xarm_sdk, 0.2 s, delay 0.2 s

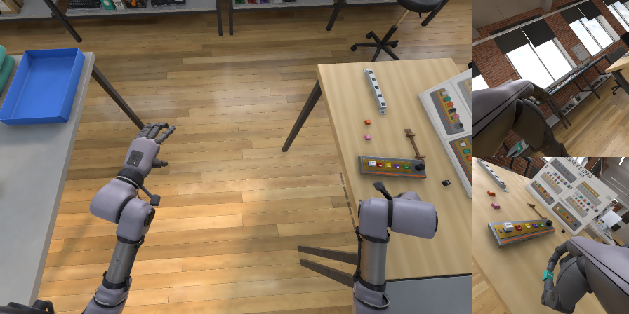R 393 -423 43, 0 0 -100, 53 -85 0, 5, tips 16 30 109, 22 56 110, 5 44 63, -12 42 56, -28 39 51. L 427 271 108, 63 -10 -77, -77 5 -63, 96, tips 15 12 123, 26 -105 124, 5 -106 125, -16 -106 122, -40 -102 103. Base. Camera 215 11 683, 35 7 -93, 20 -98 0
right.set_servo_cartesian([392.9, -423.1, 43.0, -180.0, -0.2, 32.3])
right.set_gripper_position(47)
right.move_thumb(15.7, 30.0, 108.7)
right.move_index(21.7, 56.4, 110.2)
right.move_middle(5.0, 44.3, 63.3)
right.move_ring(-11.7, 41.8, 56.3)
right.move_little(-27.5, 39.2, 51.2)
left.set_servo_cartesian([427.1, 271.0, 107.6, -140.8, -2.7, -95.6])
left.set_gripper_position(850)
left.move_thumb(15.0, 12.0, 123.1)
left.move_index(25.9, -105.5, 124.4)
left.move_middle(5.0, -106.2, 125.3)
left.move_ring(-16.1, -106.3, 121.7)
left.move_little(-39.7, -102.0, 103.2)
base.move(0.0, 0.0, 0.0)

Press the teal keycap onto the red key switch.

right.set_servo_cartesian([429.4, -432.6, 42.6, -179.9, -0.3, 17.8])
right.set_gripper_position(0)
right.move_thumb(16.7, 39.5, 105.0)
right.move_index(20.7, 47.4, 105.4)
right.move_middle(5.0, 44.7, 62.9)
right.move_ring(-11.6, 42.7, 55.4)
right.move_little(-27.4, 39.7, 50.8)
left.set_servo_cartesian([427.5, 271.0, 107.8, -140.8, -2.7, -95.6])
left.move_thumb(15.0, 11.9, 123.1)
left.move_index(25.9, -105.4, 124.4)
base.move(0.1, -0.2, 0.0)
